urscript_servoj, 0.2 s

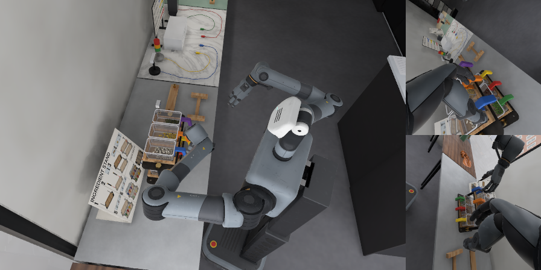R joints -50 56 50 140 104 -71 -68, 330 -399 380, 29 -11 -95, 33 94 0, 44, tips 16 16 124, 26 77 125, 6 77 124, -13 41 66. L joints 83 43 -91 126 50 -58 35, 443 -75 336, 21 25 -95, -32 93 17, 82, tips 16 3 123, 28 -96 125, 6 -97 125, -17 -96 121. Torso joints 859. Base. Camera 142 534 1462, 20 -51 -84, -90 -43 5
servoj([-0.8807, 0.9824, 0.8774, 2.4382, 1.8203, -1.2326, -1.1943]) # right
rq_move(138) # right
set_thumb([0.016, 0.016, 0.124]) # right
set_index([0.026, 0.077, 0.125]) # right
set_middle([0.006, 0.077, 0.124]) # right
set_ring([-0.013, 0.041, 0.066]) # right
servoj([1.4437, 0.7512, -1.5864, 2.1908, 0.8673, -1.0192, 0.6125]) # left
rq_move(36) # left
set_thumb([0.016, 0.003, 0.123]) # left
set_index([0.028, -0.096, 0.125]) # left
set_middle([0.006, -0.097, 0.125]) # left
set_ring([-0.017, -0.096, 0.121]) # left
set_torso([0.859])
set_base([0.000, 0.000, 0.0000])

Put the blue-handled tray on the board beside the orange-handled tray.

servoj([-0.8815, 0.9809, 0.8790, 2.4402, 1.8204, -1.2330, -1.1937]) # right
set_thumb([0.017, 0.016, 0.124]) # right
set_ring([-0.013, 0.040, 0.066]) # right
servoj([1.4359, 0.7775, -1.5813, 2.3108, 0.8266, -1.0862, 0.6871]) # left
rq_move(37) # left
set_thumb([0.016, 0.003, 0.124]) # left
